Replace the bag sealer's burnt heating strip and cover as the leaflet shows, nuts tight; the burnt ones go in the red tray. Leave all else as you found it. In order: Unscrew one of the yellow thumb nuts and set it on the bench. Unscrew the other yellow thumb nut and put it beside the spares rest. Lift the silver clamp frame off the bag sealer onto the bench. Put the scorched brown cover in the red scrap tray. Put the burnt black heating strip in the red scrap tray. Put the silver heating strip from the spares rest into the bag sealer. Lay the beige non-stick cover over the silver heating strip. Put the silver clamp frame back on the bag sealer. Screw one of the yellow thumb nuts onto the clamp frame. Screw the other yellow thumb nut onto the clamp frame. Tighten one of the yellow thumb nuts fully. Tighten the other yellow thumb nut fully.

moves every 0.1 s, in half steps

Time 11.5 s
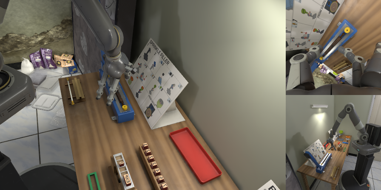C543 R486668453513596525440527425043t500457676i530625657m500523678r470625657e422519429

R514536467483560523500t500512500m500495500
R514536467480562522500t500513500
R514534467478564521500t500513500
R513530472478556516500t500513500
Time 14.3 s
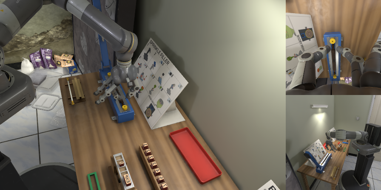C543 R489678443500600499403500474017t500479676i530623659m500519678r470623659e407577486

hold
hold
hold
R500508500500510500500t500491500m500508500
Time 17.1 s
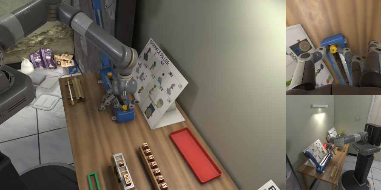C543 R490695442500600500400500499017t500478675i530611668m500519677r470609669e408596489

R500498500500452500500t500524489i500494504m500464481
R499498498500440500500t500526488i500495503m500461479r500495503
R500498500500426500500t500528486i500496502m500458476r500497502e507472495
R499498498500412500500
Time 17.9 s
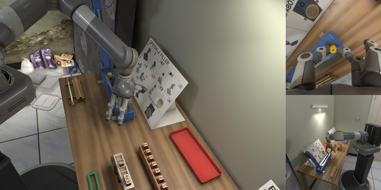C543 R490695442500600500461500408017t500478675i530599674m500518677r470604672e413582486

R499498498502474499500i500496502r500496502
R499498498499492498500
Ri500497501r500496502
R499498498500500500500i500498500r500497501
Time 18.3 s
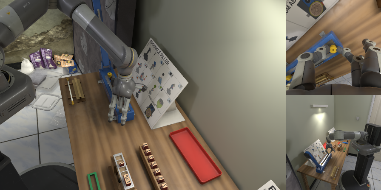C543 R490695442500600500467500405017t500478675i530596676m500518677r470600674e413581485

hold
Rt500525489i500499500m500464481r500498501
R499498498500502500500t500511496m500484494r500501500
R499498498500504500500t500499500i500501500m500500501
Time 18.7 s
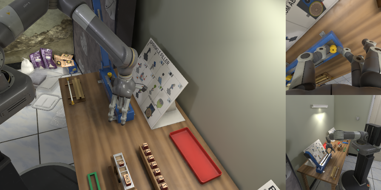C543 R490695442500600500467500406018t500477675i530595676m500519677r470599675e413581485

R499500498500516500500t500498500m500502500
R498500501500534500500t500497500m500503500e490522508
R498500501500562500500m500503499
R498500501500588500500
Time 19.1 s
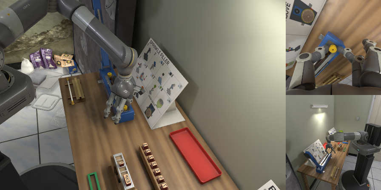C543 R490695442500600500435500424025t500474675i530596676m500522677r470599675e412585487

R500500500500598500500
R501500502500600500500t500500499
R501502502500600500500e483544511
R500500500499598498500
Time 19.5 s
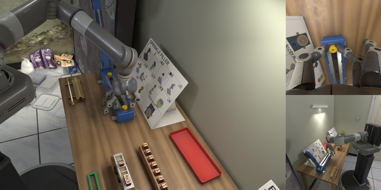C543 R490695443500600499400500491026t500474675i530596676m500523677r470599675e409593489

R498500501500582500500t500500501i500512494m500502501r500511494
R500500500502544499500t500499501i500516491r500514491
Ri500516491
R500500500500500500500i500512492m500502500r500509493
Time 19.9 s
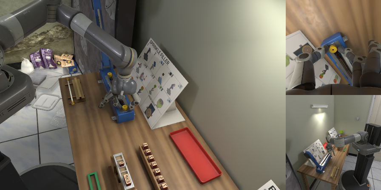C543 R490695443500600500402500520028t500473675i530612667m500524678r470609670e407597489

Rt500499500i500511492r500510492
Ri500509493
R500500500500498500500t500506500i500509493m500494500r500513489
R500500500500496500500t500501500m500498500
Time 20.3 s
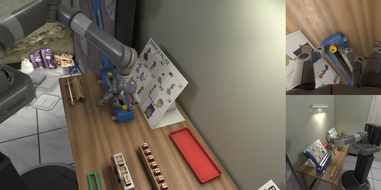C543 R490695443500600500402500519026t500474675i530623659m500523678r470616664e407597489

R500500500500496500500t500510497i500501499m500485495r500508494
R500500500500496500500t500519492i500496503m500471487r500502499
R500500500500494500500t500529486i500493506m500459477r500496503
R500500500500488500500t500528487i500491507m500462479r500492506
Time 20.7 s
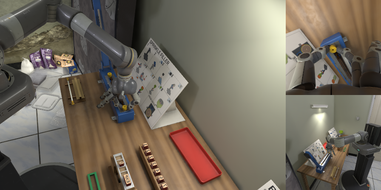C543 R490695443500600500401500514018t500477674i530616665m500518676r470617664e408597489

R500498500500476500500t500528487i500493505m500461478r500491506
R500498500500462500500i500494504r500495503e500490500
R499498498500444500500i500495503r500499501
R499498498500426500500i500494504r500502499
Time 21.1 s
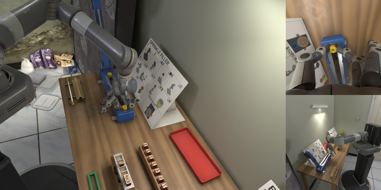C543 R490695443500600500402500479017t500478674i530608670m500518676r470605672e409594489

R499498498500412500500i500494504
R499498498500402500500e512460491
R499498498500400500500
R499498498500406500500
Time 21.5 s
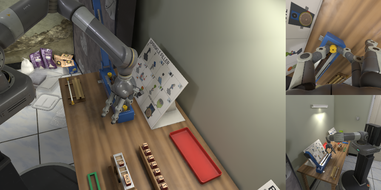C543 R490695442500600500442500419017t500478674i530604673m500518676r470608670e412586487

R501498497500420500500e510470492
R500498500500454500500
hold
hold
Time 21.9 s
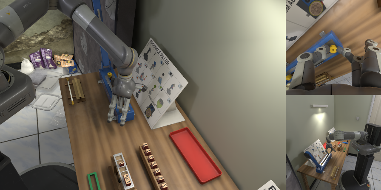C543 R490695442500600500467500406017t500478674i530603673m500518676r470608670e413582485

R499498498500500500500
hold
Rt500520492m500471487
Rt500506498m500491497
R499496498500510500500t500499500m500501500
R499496498500548500500t500498500m500502500
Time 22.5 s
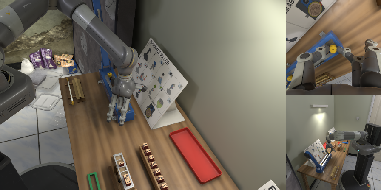C543 R490695442500600500460500408021t500476675i530603673m500520677r470608670e413582486

R500498500499586498500t500498500m500502500
R500498500499600498500
R499500503502602499500e486542509
R497500510502572499500t500501499
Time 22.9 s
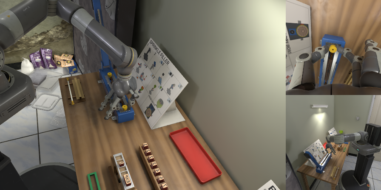C543 R490694443500600500409500459024t500474675i530603673m500521677r470608670e410590488

R494500519500528500500
R508500523
R531500521t500499500i500506496m500502500r500505497
R536500506t500498501i500510493m500502500r500508494
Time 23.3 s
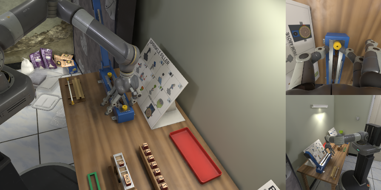C543 R493694447500600500407500464034t500475674i530606672m500532679r470610669e409592488

R524500491
R518502479t500499501m500488498
R518502472m500484497
R521500471m500480496
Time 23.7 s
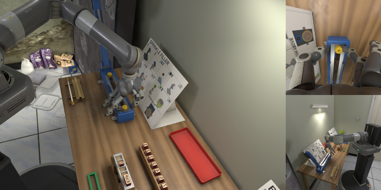C543 R495694443499600500406499465041t500473675i530613666m500538679r470613667e413592487

R519500476m500477495
R484500474m500476494e496498501
R434498471m500481495e462490512
R430498483i500501499m500493498e452488515
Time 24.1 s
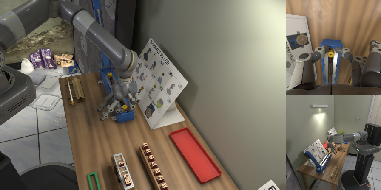C543 R488694437500600500407500464018t500472675i530613666m500514674r470613667e412591487

R465498504t500499500i500506496m500507502r500505496e471496508
R489502521i500507495m500512503e479502507
R487502530t500506498i500505496m500511503r500505496
R481502537t500507498r500505496
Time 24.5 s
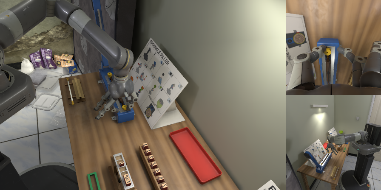C543 R487694439501600499406501466038t500463677i530619662m500524677r470615665e408591489

R480504539t500511498m500503501r500505496
R509504537t500516497r500505496
R555502533t500518497r500504496
R563500515t500513497
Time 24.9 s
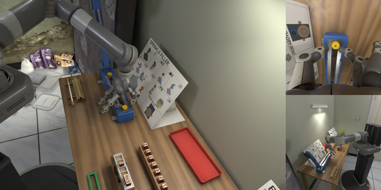C543 R493694447500600500407500464031t500475675i530620661m500530678r470619662e408592489

R536500493t500501500i500503498r500504497
R519498476t500496501m500492499
R518502468t500494501m500487498r500505496
R521502471m500483497r500504496
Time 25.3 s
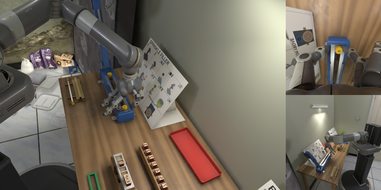C543 R496694442499600500407499464040t500474675i530623659m500538680r470620661e414592487

R518500479m500480497
R479500478m500480496r500502498
R433500469m500484496r500505496e462492512
R431498480m500495498r500505496
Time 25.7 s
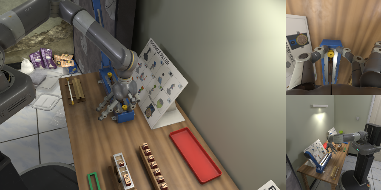C543 R488694436500600500407500464022t500472675i530623659m500517676r470620661e412590487

R465498504i500501499m500506501r500505496
R489502523t500502500m500509502r500503497
R488502532t500505499m500508502
R481500535501498502500t500507499
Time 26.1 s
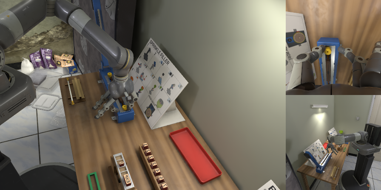C543 R487694439501600500406501465041t500461678i530623658m500525677r470621660e408590489

R480502533t500512498r500504497
R512502532t500517497
R556502531t500518496r500503497
R564502517t500512497
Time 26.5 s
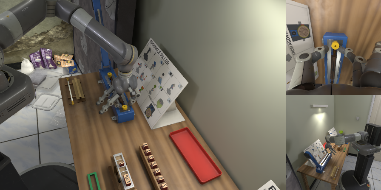C543 R492694447500600499407500464032t500475675i530623658m500530678r470624658e408591489

R537502495t500501500i500501499
R517500477t500496501m500492499
R518500472m500486498
R521502475t500496501m500484498
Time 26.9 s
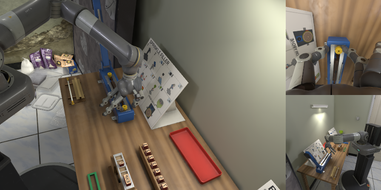C543 R496694442499600499407499464040t500473675i530624657m500537680r470624658e414591487

R518502481m500481497
R511500490m500482496
R504498499m500485496
hold
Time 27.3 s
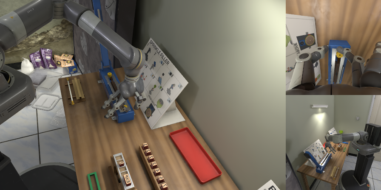C543 R498694440500600500407500464024t500472676i530624657m500520676r470624658e417591485

Rm500496499
Rm500499499
R469500490m500501500e479500507
R427500473m500503500e458490513
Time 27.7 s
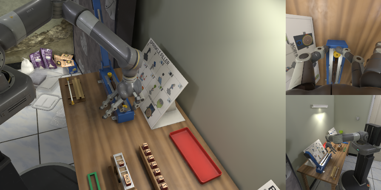C543 R493694438500600500407500464022t500472676i530624657m500518676r470624658e415591486

R429500481m500506502e454488514
R467498503m500507502e473496508
R489502521m500506502e482500504
R487502530t500506498e481500505
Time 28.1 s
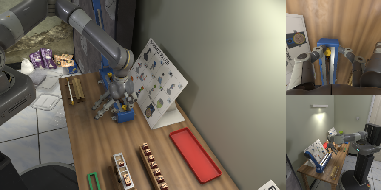C543 R487694438501600499406501465037t500464677i530624657m500525678r470624658e408590488

R482502532t500508498e479500506
R479504531t500513497e479500506
R511504530t500516497e499510503
R556502531t500518496
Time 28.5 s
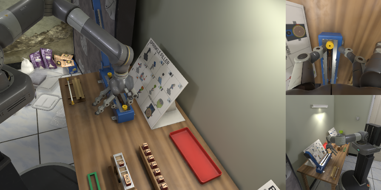C543 R488694445500600499407500464032t500471676i530624657m500526678r470624657e405591489

R564502517t500512497
R538502493t500501500r500501499
R519498476t500496501
R517500470t500494502m500486498
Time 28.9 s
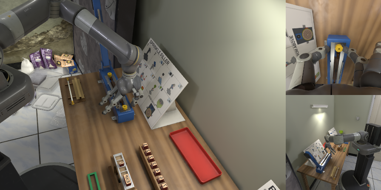C543 R495694444499600500407499464041t500475675i530624657m500539680r470625657e413592487

R520502474m500483497
R516502479m500481496
R479500478m500481495
R432498469m500485496
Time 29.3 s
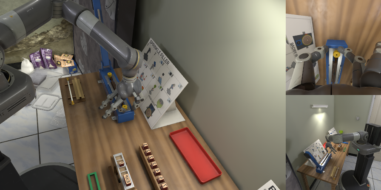C543 R493694438500600500407500464026t500472676i530624657m500521676r470625657e415591486

R431498480m500496499
R467498503m500505502
R489502521m500508502
R487502530t500506498m500507502
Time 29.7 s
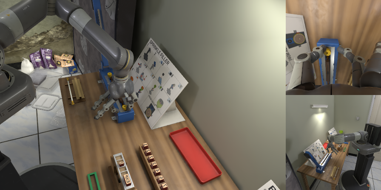C543 R487693438501600499406501465036t500464677i530624657m500524677r470625657e409589488

R483502534t500508498
R480504533t500513497e473510508
R497504522t500517497e489512504
R523502515t500518496
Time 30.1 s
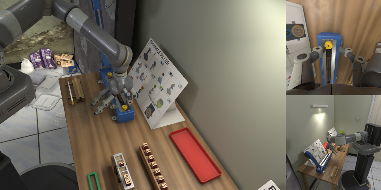C543 R486694444501600500407500464035t500468676i530624657m500526678r470625657e404590490

R530502502501522502500t500516496
R521504488500552500500
R509502484500566500500t500504499
R502502489502568499500t500502500
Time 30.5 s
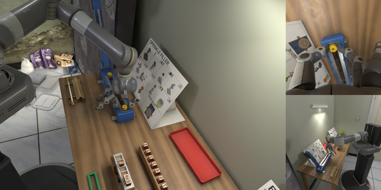C543 R490694443500600500400500502026t500477674i530624657m500526678r470625657e408594489

R502502493502550499500t500501500
R499502498500524500500t500500501
R499500498500508500500t500499501
R498500501500502500500t500498501
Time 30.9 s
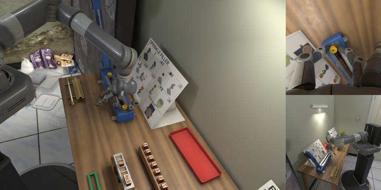C543 R490694442500600501402500519027t500476675i530624657m500526678r470625657e408597489

Rt500498500
Rt500497500
Rt500497500
R500498500
R501496502
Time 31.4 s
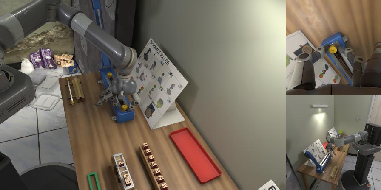C543 R490694442500600500402500519030t500472675i530624657m500526678r470625657e408596489

R501496502498478501500e498494501
R500498500498448501500
R499500498500430500500
R499500498500428500500t500499500e509474495
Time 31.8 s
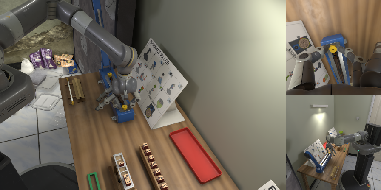C543 R490694442500600500401500486031t500472675i530624657m500526678r470625657e409593489

R498498507500450500500
R493498517500480500500
R508498523
R531500521
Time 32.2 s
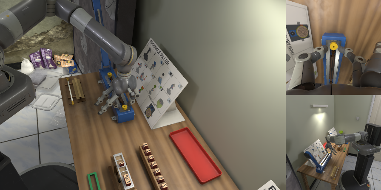C543 R490694446500600500407500464031t500471676i530624657m500526678r470625657e408590488

R536500506
R524500489
R515500477m500490498
R517502470m500485497
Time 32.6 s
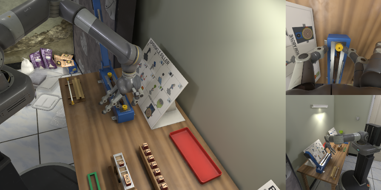C543 R494693445499600500407499464044t500471676i530624657m500539680r470625657e413591487

R520502474m500482496
R516500479m500480496
R480500480m500481496
R434500471m500485496e462490512
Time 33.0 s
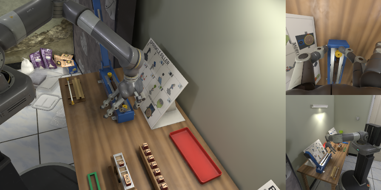C543 R495694439500600500407500464028t500471676i530624657m500523677r470625657e415590486

R431498480m500495499e454494514
R465498502m500506502
R489502521m500509503
R487502530t500507499m500508502
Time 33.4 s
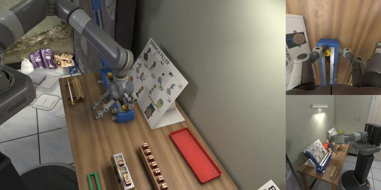C543 R487693437501600500406501465034t500465677i530624657m500522677r470625657e409589488

R482500532t500509499
R481502530t500513498
R497504522t500517497m500501500
R521504516t500518496
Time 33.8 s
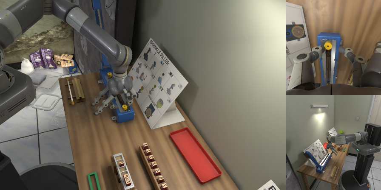C543 R486693444501600500407501464037t500465677i530624657m500526678r470625657e405589489

R529504502501522502500t500516496
R521502488500552500500
R511502483500568500500e505534502
R502502489500568500500t500503499
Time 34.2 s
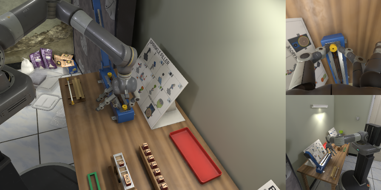C543 R490694443500600500400500496026t500477675i530624657m500526678r470625657e408594489

R500504494500550500500t500502499
R499504498502524499500t500501500
R499500498502508499500t500499500
R498500501t500498500
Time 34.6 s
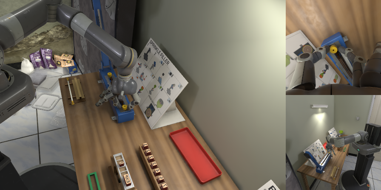C543 R490694442501600501402500519026t500477674i530624657m500526678r470625657e408597489

Rt500497501
Rt500497501
Rt500498501m500499500
R500498500498498501500t500498501m500490500
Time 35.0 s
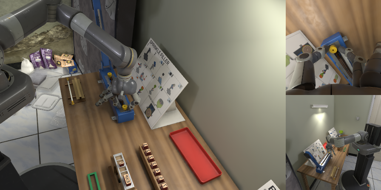C543 R490694443500600500402500519029t500474675i530624657m500526678r470625657e408597489

R500496500498496501500t500501500m500497499r500499501
R500496500500494500500t500500501m500499500r500500501
R500498500500492500500t500504500m500495500
R500500500500478500500t500504500m500496500
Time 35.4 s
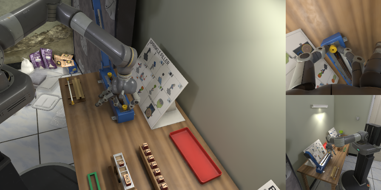C543 R490694442500600500401500513023t500475676i530624657m500521678r470625657e408596489

R500500500500458500500t500505500m500496500
R500500500500434500500t500503499m500496498
R500500500500412500500t500508497i500495504m500488495r500498502e509470495
R500500500500400500500t500512495i500493506m500481492r500494505
